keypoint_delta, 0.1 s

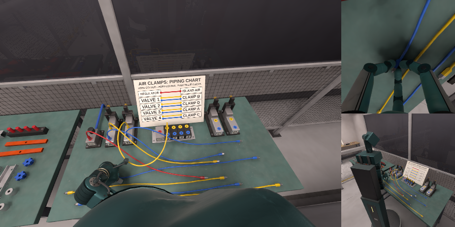R -269 733 175, 3 100 8, 10 7 -99, 12, tips 0 -16 153, 11 6 151, -12 7 151. Base. Head -34 51. Camera 749, 0 78 63, 100 0 0

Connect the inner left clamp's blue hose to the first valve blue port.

R502500479500501488500499511t500507496i498499499m503498498 B500500500
